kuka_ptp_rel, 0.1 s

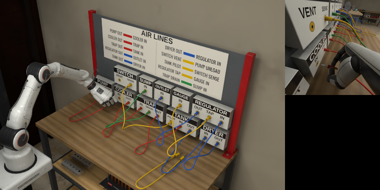R joints -12 38 86 -74 66 133, 789 -13 60, 48 -4 -87, -8 -100 0, 0, tips 25 50 154, 26 79 157, 9 64 89, -15 61 79, -31 59 72. Torso joints 439. Base. Camera -508 -1279 1251, 67 52 -53, 62 -79 0

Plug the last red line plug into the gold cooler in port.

SET_thumb({thumb_x -0.1, thumb_y -2.0, thumb_z 0.0})
SET_index({index_x -0.7, index_y 2.0, index_z 0.9})
